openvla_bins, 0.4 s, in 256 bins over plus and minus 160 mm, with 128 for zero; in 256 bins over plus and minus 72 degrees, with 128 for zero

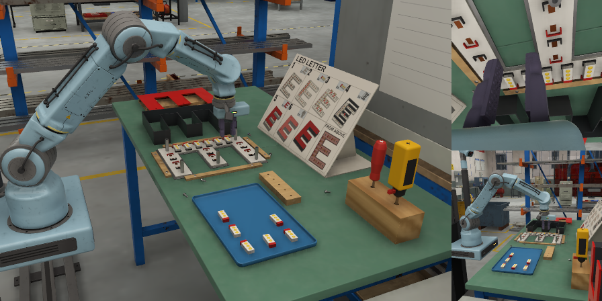R -6 -56 1372, 0 90 43, -93 16 -34, 25. Base. Camera 622, 1 -91 -42

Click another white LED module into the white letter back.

126 164 58 128 128 128 88 128 128 128
